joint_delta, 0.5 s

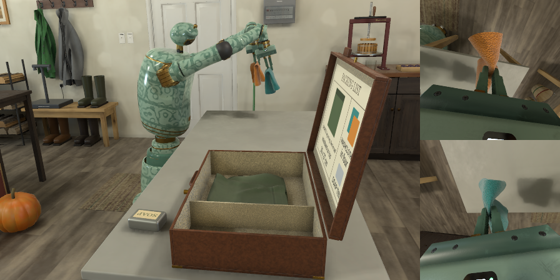R joints 127 1 -89 53 135 -118 1, 635 -9 284, 26 -1 -97, -97 -2 -26, 8. L joints 127 43 -85 90 -128 131 91, 563 246 284, 17 1 -99, 99 0 17, 9. Torso joints 208. Base. Camera 592 -2073 546, -14 94 -31, 99 14 -4

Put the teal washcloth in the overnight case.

R501503500504500501503497 L502498500499500502501493 B499469500
